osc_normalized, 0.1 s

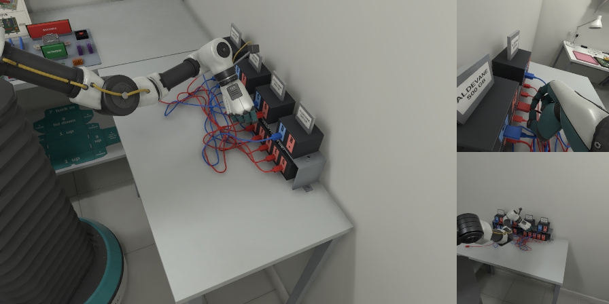R 394 -684 113, 20 -34 -92, -83 -55 2, 0, tips 16 37 107, 20 52 108, 7 45 63, -10 43 56, -22 42 51. Base. Camera -370 -809 825, 65 16 -75, 30 -95 6

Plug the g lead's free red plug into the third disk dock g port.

[0.009, -0.010, 0.010, 0.000, 0.000, 0.000, 1.00, 0.000, 0.000, 0.000, 0.000, 0.000, 0.000, 0.000, 0.000, 0.000, 0.000, 0.000, 0.000, 0.000, 0.000, 0.000, 0.000, 0.000, 0.000]
